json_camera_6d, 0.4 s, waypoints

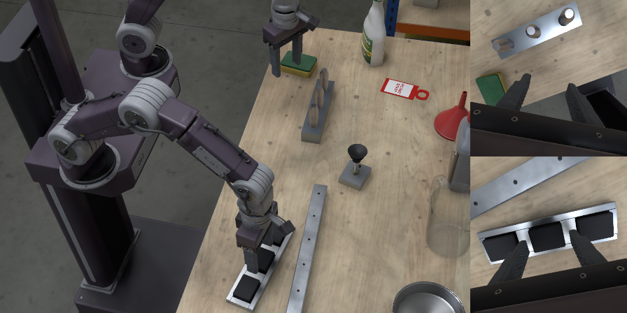R 56 221 1485, 8 65 76, -44 70 -56, 68. L 134 -239 1715, 7 65 76, -78 51 -36, 59. Camera 1321, -7 -65 -76
{"right": {"position": [0.056, 0.221, 1.485], "rotation": [0.894, 0.293, -0.340, -0.442, 0.702, -0.558], "gripper": 0.068}, "left": {"position": [0.134, -0.239, 1.715], "rotation": [0.618, 0.570, -0.542, -0.783, 0.509, -0.357], "gripper": 0.059}}

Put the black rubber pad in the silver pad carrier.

{"right": {"position": [0.014, 0.186, 1.414], "rotation": [0.894, 0.294, -0.339, -0.443, 0.702, -0.558], "gripper": 0.068}, "left": {"position": [0.133, -0.239, 1.715], "rotation": [0.617, 0.569, -0.543, -0.783, 0.509, -0.358], "gripper": 0.059}}
